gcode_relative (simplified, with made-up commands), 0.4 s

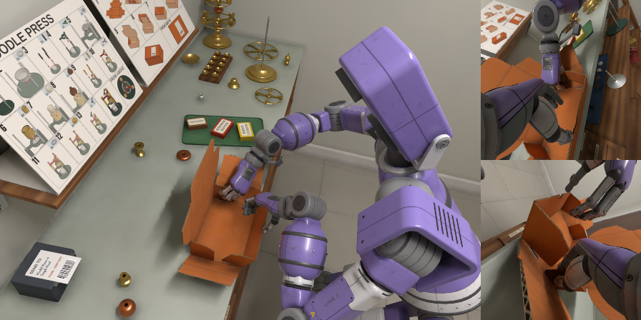R 503 -118 35, 55 2 -83, -5 100 0, 0, tips 15 39 124, 21 52 124, 4 52 125, -12 52 122. L 378 -10 86, 28 14 -95, -73 68 -11, 58, tips 15 -10 124, 21 -83 125, 4 -83 126, -12 -83 122. Base. Camera 326 689 1000, 13 -71 -69, -96 -26 8

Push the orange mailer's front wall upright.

T2 G91 G1 X-37.6 Y-20.9 Z-2.4 A5.3 B-4.6 C-14.1 S58.3
